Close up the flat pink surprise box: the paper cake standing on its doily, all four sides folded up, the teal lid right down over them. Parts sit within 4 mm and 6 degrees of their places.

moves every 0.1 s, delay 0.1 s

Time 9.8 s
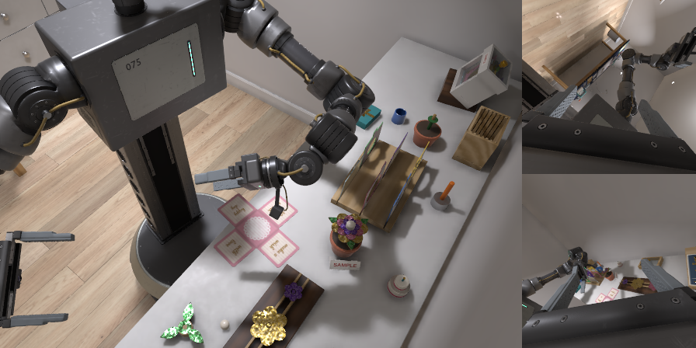C553 R424647312599511509504537407110e327682342 L468675375404527499477415453110e554669437

L497540498506504475500e494460473
L504539499506504475500e492460476
L511536499505503476500e492460478
L517533499504502476500e491463482
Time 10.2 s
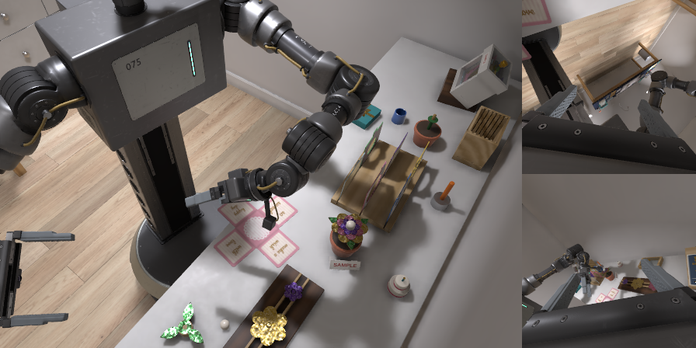C553 R424647312599511509504537407110e327682342 L467691374418557509447433448110e552654427

L523530499503501477500e491466485
L527526499503501478500e489468487
L531523499502501478500e490469486
L533519498502500479500e489470489
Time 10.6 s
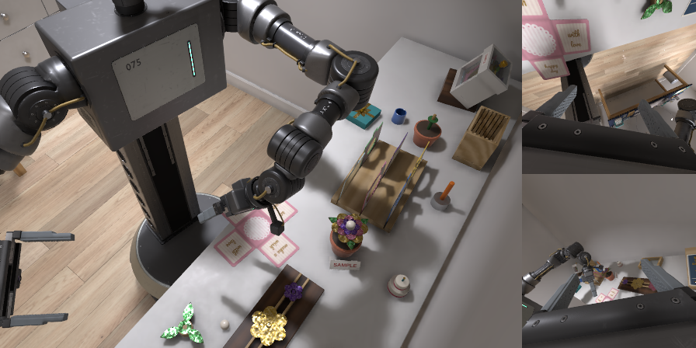C553 R424647312599511509504537407110e327682342 L476703374440579513428455447110e548640420

L534515498502500480500e491472490
L534512498501499482500e491475493
L534508498501499483500e492477494
L532505498500499485500e491479495
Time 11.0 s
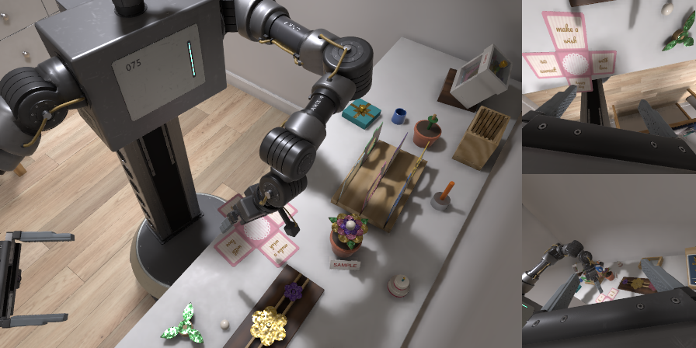C553 R424647312599511509504537407110e327682342 L490709373463592514420476446110e544629416

L529503499500500486500e492481496
L528501498500500487500e492484496
L524500498500499489500e493485497
L521499499500499491500
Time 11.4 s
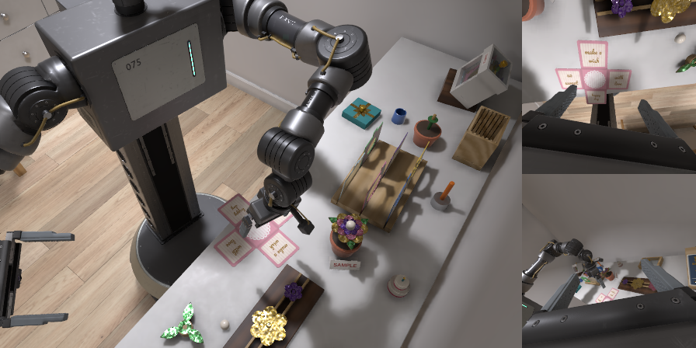C553 R424647312599511509504537407110e327682342 L502710372481597514417492445110e541621415

L517499500500499493500
L513499500500500495500
L509499499500500496500
hold
